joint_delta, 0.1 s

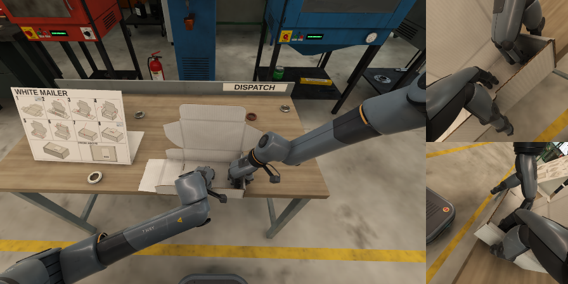R joints 93 50 -139 99 -11 13 82, 459 -108 829, 0 -18 -98, 6 98 -18, 9, tips 16 33 124, 25 59 123, 6 59 123, -14 58 120. L joints 14 31 -61 113 -3 -72 60, 442 23 821, -3 1 -100, -98 20 4, 91, tips 16 7 124, 28 -100 125, 6 -101 124, -17 -100 121. Torso joints 715. Base. Head 0 50. Camera 126 0 1465, 64 0 -77, 0 -100 0

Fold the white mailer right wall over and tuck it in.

R499499500497501501500514t500490499i501511501m500510500r499510500 L503498501492519498494499t500500500i500500500m500503501r500500500 B500500500
